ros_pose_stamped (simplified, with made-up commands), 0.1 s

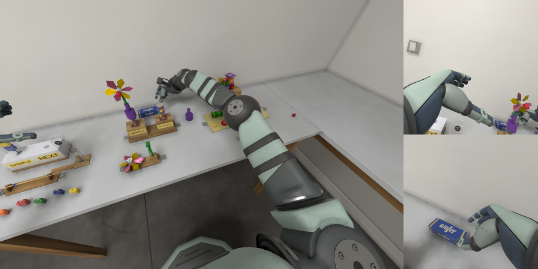R 742 -30 67, -1 62 -79, 100 3 0, 28, tips 13 11 105, 12 67 105, 5 37 63, -8 33 55. L 486 271 254, 59 -76 -26, -79 -49 -36, 81, tips 13 10 103, 18 -89 104, 3 -89 105, -11 -90 102. Base. Head -20 48. Camera 128 -25 473, 63 -23 -74, -34 -94 0
right_pose: {position: {x: 0.7415, y: -0.0297, z: 0.0667}, orientation: {x: -0.659, y: -0.678, z: -0.228, w: 0.232}}
right_gripper: {position: 0.0283}
right_thumb: {thumb_x: 0.0127, thumb_y: 0.0111, thumb_z: 0.1046}
right_index: {index_x: 0.0123, index_y: 0.0672, index_z: 0.1052}
right_middle: {middle_x: 0.0053, middle_y: 0.0368, middle_z: 0.0628}
right_ring: {ring_x: -0.0081, ring_y: 0.0334, ring_z: 0.0552}
left_pose: {position: {x: 0.4855, y: 0.2710, z: 0.2545}, orientation: {x: 0.633, y: -0.479, z: 0.588, w: 0.158}}
left_gripper: {position: 0.0806}
left_thumb: {thumb_x: 0.0126, thumb_y: 0.0103, thumb_z: 0.1033}
left_index: {index_x: 0.0178, index_y: -0.0890, index_z: 0.1043}
left_middle: {middle_x: 0.0033, middle_y: -0.0895, middle_z: 0.1053}
left_ring: {ring_x: -0.0106, ring_y: -0.0901, ring_z: 0.1021}
base: {forward: 0.0000, left: 0.0000, turn_left: 0.000}
head: {pan: -0.348, tilt: 0.837}

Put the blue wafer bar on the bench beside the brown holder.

right_pose: {position: {x: 0.7414, y: -0.0139, z: 0.0659}, orientation: {x: -0.659, y: -0.678, z: -0.229, w: 0.232}}
right_gripper: {position: 0.0286}
right_thumb: {thumb_x: 0.0128, thumb_y: 0.0114, thumb_z: 0.1046}
right_index: {index_x: 0.0123, index_y: 0.0674, index_z: 0.1053}
right_middle: {middle_x: 0.0053, middle_y: 0.0370, middle_z: 0.0627}
right_ring: {ring_x: -0.0082, ring_y: 0.0333, ring_z: 0.0552}
left_pose: {position: {x: 0.4853, y: 0.2703, z: 0.2548}, orientation: {x: 0.633, y: -0.479, z: 0.588, w: 0.158}}
base: {forward: 0.0001, left: 0.0001, turn_left: 0.000}
